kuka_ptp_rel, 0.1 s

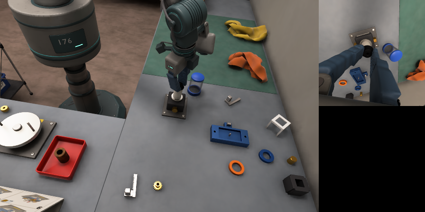R joints -19 55 75 13 51 -9, 650 264 924, -6 16 -99, -34 93 17, 22. Torso joints 248. Camera 1029 -79 1390, -53 36 -77, 50 86 6

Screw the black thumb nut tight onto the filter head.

PTP_REL {A1 0.01, A2 -0.04, A3 0.07, A4 0.01, A5 -0.03, A6 -0.02}
GRIP(16.7)
